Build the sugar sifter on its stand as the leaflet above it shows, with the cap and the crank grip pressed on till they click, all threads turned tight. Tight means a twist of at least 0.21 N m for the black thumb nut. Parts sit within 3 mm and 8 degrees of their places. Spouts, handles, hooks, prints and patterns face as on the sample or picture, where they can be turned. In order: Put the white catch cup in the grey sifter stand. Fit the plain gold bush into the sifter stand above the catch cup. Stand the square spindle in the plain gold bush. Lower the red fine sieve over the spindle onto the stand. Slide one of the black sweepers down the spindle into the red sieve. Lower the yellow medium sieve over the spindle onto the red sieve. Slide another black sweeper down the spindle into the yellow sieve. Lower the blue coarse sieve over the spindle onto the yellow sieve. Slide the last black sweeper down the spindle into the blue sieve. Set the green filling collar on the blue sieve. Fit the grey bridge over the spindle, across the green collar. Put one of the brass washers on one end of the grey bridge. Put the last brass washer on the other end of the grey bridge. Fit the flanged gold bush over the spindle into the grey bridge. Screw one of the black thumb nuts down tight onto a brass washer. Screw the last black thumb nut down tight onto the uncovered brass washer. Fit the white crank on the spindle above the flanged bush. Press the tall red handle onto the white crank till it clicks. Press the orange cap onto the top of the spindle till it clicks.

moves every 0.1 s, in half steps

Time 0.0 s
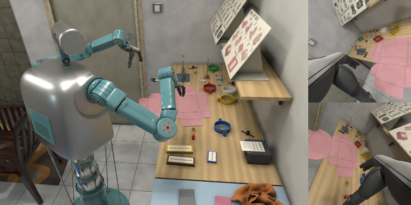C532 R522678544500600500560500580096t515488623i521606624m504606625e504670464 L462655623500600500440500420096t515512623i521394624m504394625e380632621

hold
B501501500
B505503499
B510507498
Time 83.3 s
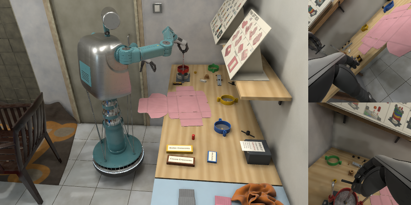C532 R552684749516593532593497463014t515530624i521559625m505560625e513650671 L475714721504600500401504512096t515512623i521394624m504394625e402710757

R502504502496498502500
R502506504496498502500
R500508502
R500510500
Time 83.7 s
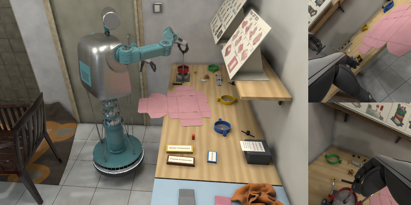C532 R553685750514594530593497464014t515530624i521559625m505560625e512650672 L475714721504600500401504512096t515512623i521394624m504394625e402710757

R500512498
R502512500
R502510500
R500510500
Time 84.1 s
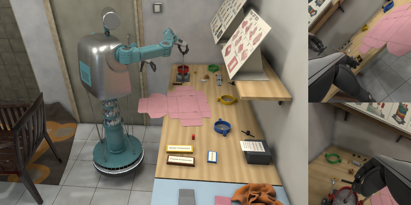C532 R553687750514594530593497464014t515530624i521559625m505560625e512651672 L475714721504600500401504512096t515512623i521394624m504394625e402710757

R498510500
R500508500
hold
hold
hold
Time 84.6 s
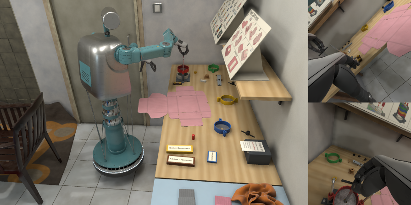C532 R553689750514594530593497464014t515530624i521559625m505560625e512652672 L475714721504600500401504512096t515512623i521394624m504394625e402710757

R500514500
R500532500
R500554498
R500566500
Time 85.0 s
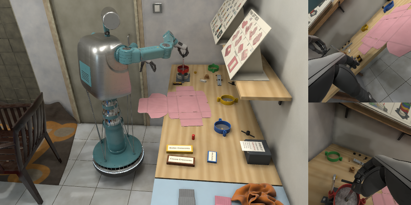C532 R553695750514594530593497464014t515530624i521559625m505560625e512655671 L475714721504600500401504512096t515512623i521394624m504394625e402710757

R498574498
R498576500e494530502
R500576500
R500572500
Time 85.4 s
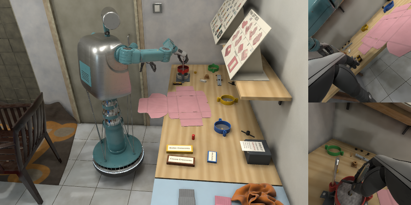C532 R553711749514594530593497464014t515530624i521559625m505560625e510662672 L475714721504600500401504512096t515512623i521394624m504394625e402710757

R498568498t502511497i500495498
R500560498
R500540500
R500522500
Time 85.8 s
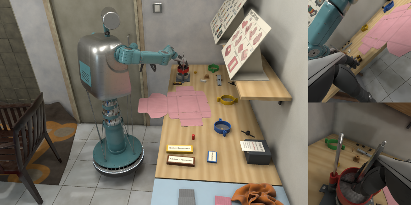C532 R553723749514594530593497464014t516531624i522559625m505560625e508669672 L475714721504600500401504512096t515512623i521394624m504394625e402710757

hold
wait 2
R500500500
hold
Rt500505499i500497499m500498499
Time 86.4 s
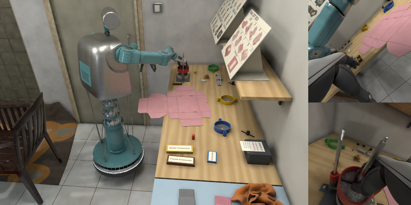C532 R553724749514594530593497464014t516531624i522559625m505560625e508669672 L475714721504600500401504512096t515512623i521394624m504394625e402710757

Rt499500500i500499500m500499500
Rt500499500i500501500m500501500
Rt500499500i500502500m500502500
Rt500498500i500503500m500503500
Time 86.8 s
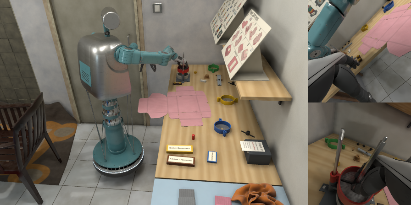C532 R553724749514594530593497464018t516529624i522561625m505561625e508669672 L475714721504600500401504512096t515512623i521394624m504394625e402710757

hold
Ri500502500m500502500
Ri500503500m500503500
Ri499503500
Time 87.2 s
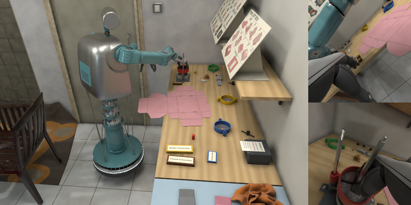C532 R553724749514594530593497464022t516527624i522564625m505565625e508669672 L475714721504600500401504512096t515512623i521394624m504394625e402710757

hold
Ri500502500
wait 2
R500484500t500494500i500506500m500507500
R500464500t500488500i500511500m500512500
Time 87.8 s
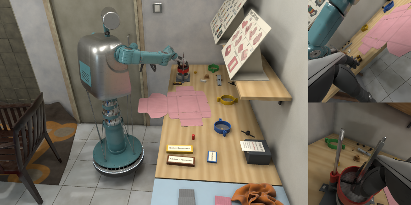C532 R552723749514594530593497464027t516526624i522568625m505568625e508669672 L475714721504600500401504512096t515512623i521394624m504394625e402710757

R500434500t500484500i500516500m500516500
R500410500t500482500i500517500m500517500e518454497
R500394502t500482500i500517500m500517500e518440499
R502390500t500482500i500517500m500517500e514440501
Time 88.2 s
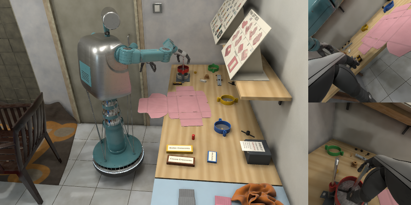C532 R553706749514594530593497464069t515505624i522589625m504589625e511660671 L475714721504600500401504512096t515512623i521394624m504394625e402710757

R504390496t500483499i500516499m500517500
R511396488t500483496i500517496m500518497
R525418471498502502500t500489495m500512496
R542442452498506500500
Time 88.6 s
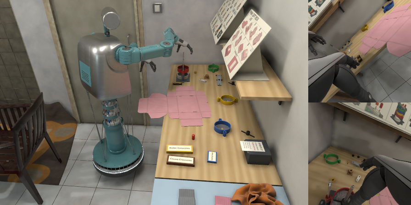C532 R555685746514594530593497464096t515484621i522610622m504610623e514650669 L475714721504600500401504512096t515512623i521394624m504394625e402710757

R555474432500510500500
R560498417500512500500t501499500
R562512409500516500500t500499500e525504433
R562518409500518500500t501499500
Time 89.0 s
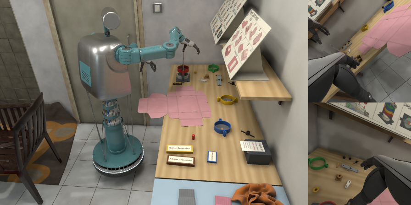C532 R568682730517594528590497456096t516482620i522612621m504612622e519649658 L475714721504600500401504512096t515512623i521394624m504394625e402710757

R556522408500518500500t499500499
R548526406500520500500
R536532402500526500500
R523538399500530500500e509516440
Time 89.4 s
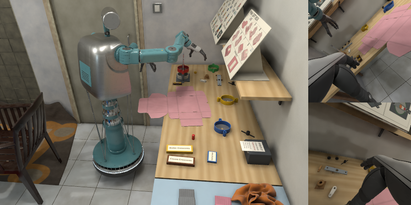C532 R578688711521594526582498443096t515482619i522612621m504612622e522653644 L475714721504600500401504512096t515512623i521394624m504394625e402710757

R515540399500534500500t500499500e505514438
R511542398500534500500
R511544398500534500500
R511544396500534500500
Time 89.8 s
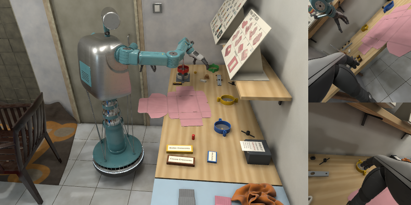C532 R581696689527594520566498425096t515482619i522612621m504612622e523657631 L475714721504600500401504512096t515512623i521394624m504394625e402711757

R511542398500534500500
R511542398498534502500
R511542398498534502500e492508456
R511542398500534500500e490506454
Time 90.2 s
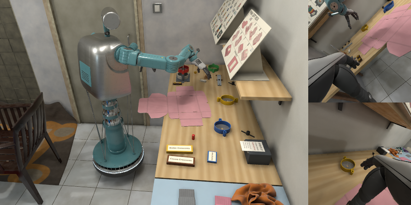C532 R584705667530594513545498411096t515482619i522612621m504612622e521660621 L475714721504600500401504512096t515512623i521394624m504394625e402710757

R511544398500534500500e490510459
R511544398500534500500e490512463
R511542398500534500500e489510467
R511542398500534500500e489508471
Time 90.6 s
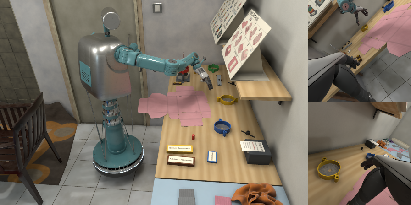C532 R587714646533594505522498402096t515482619i522612621m504612622e519662613 L475714721504600500401504512096t515512623i521394624m504394625e402710757

R511542396500534500500
R513542398500534500500
R512540402500534500500
R510538410500530500500
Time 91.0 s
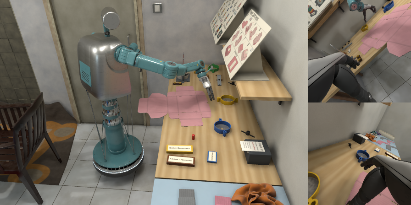C532 R590723624533594498497499400096t515482619i522612621m504612622e517664609 L475714721504600500401504512096t515512623i521394624m504394625e402710757

R507528430498522500500
R504518454498516500500
R503508480
hold
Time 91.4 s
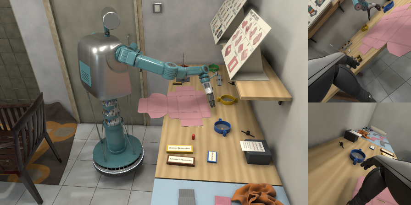C532 R591728613532594493484498401096t515482619i522612621m504612622e517666609 L475714721504600500401504512096t515512623i521394624m504394625e402710757

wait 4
R500500502
hold
hold
hold
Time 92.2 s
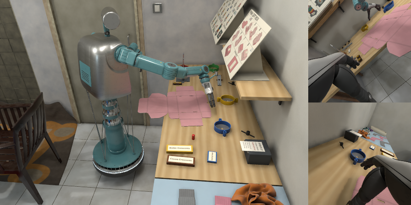C532 R591728613532594493485498401096t515482619i522612621m504612622e517666609 L475714721504600500401504512096t515512623i521394624m504394625e402710757

B504500500
B515500500
B530501500
B543502501
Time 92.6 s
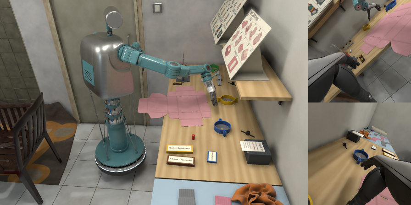C532 R597727619533594493485498401096t515482619i522612621m504612622e522666613 L482714727504600500401504512096t515512623i521394624m504394625e406710761

B552502501
B557501500
B556501500
B550501501
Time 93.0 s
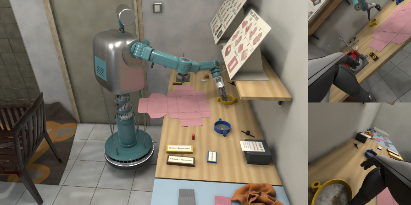C532 R617728635532594493485498401096t515482619i522612621m504612622e540666629 L501715743503600500401503512096t515512623i521394624m504394625e425710776

B540501501
B526501500
B511501500
hold
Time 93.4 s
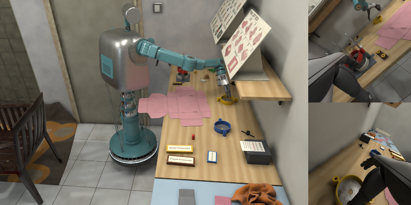C532 R624728642532594493485497401096t515482619i522612621m504612622e550666637 L509715749503600500401503512096t515512623i521394624m504394625e435710785

hold
hold
hold
hold
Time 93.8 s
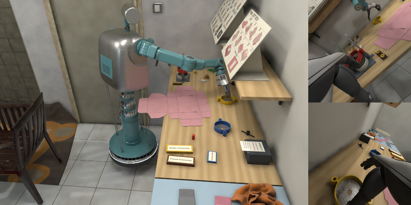C532 R624728641532594493485498401096t515482619i522612621m504612622e550666637 L508714749504600500401504512096t515512623i521394624m504394625e434710784

hold
R500510500
R502524502
R504538502
R504544500
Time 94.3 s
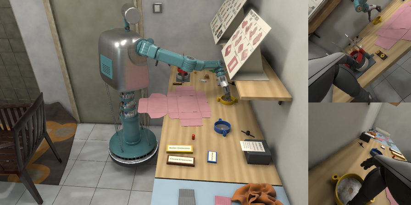C532 R624732642532594493485498401096t515482619i522612621m504612622e550668639 L508714749504600500401504512096t515512623i521394624m504394625e434710784

R502542502
R500536502
R500526500
R500520500
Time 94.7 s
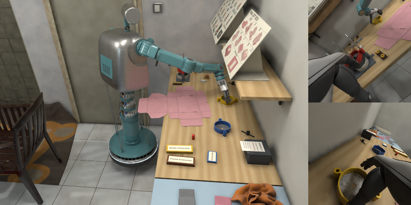C532 R625740642532594493485498401096t515482619i522612621m504612622e550672643 L508714749504600500401504512096t515512623i521394624m504394625e434710784

hold
hold
R500500500
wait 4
R498500498
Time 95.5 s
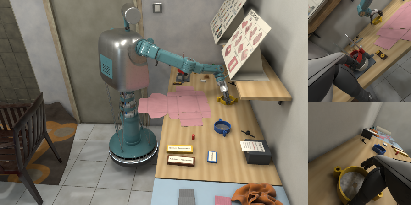C532 R625741642532594493485498401096t515482619i522612621m504612622e550672644 L508714749504600500401504512096t515512623i521394624m504394625e434710784

hold
hold
hold
Rt500504503i499492504m500496503
hold
